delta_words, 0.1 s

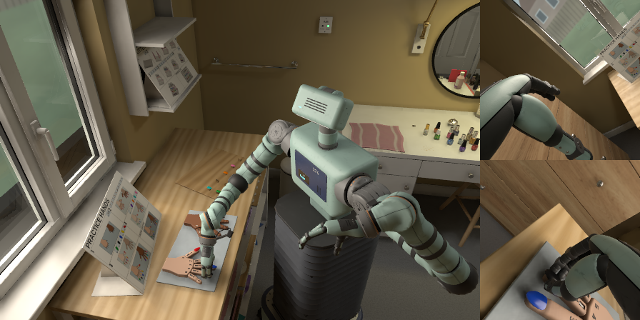R -149 1122 853, 0 100 -3, -22 -3 -98, 11, tips 13 27 104, 17 50 105, 3 51 105. L 175 681 587, -42 91 -2, 91 42 4, 81, tips 13 10 103, 18 -89 104, 3 -90 105. Base. Camera 1930, -2 58 82, 100 3 0

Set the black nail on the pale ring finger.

R right 0 close 11t500503499i500497499m500499499 L right 0t500500500i500500500 B500500500
